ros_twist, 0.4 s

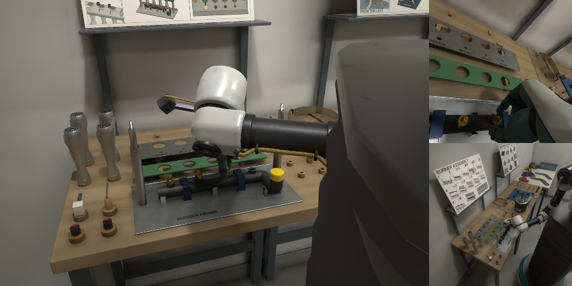R 318 -362 55, 0 0 -100, 7 -100 0, 11, tips 15 28 124, 15 64 125, 7 43 67, -10 41 60, -22 40 55. Base. Camera 162 186 393, 28 -85 -44, -95 -30 -2

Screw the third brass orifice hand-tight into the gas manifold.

twist: {linear: {x: 0.001, y: 0.002, z: 0.000}, angular: {x: 0.01, y: -0.01, z: 2.00}}
gripper: {position: 0.012}
thumb: {thumb_x: 0.000, thumb_y: 0.000, thumb_z: 0.000}
index: {index_x: 0.000, index_y: 0.000, index_z: 0.000}
middle: {middle_x: -0.002, middle_y: 0.000, middle_z: 0.009}
ring: {ring_x: 0.000, ring_y: -0.002, ring_z: 0.007}
little: {little_x: -0.001, little_y: 0.000, little_z: 0.003}
cmd_vel: {linear: {x: 0.000, y: 0.000}, angular: {z: 0.000}}
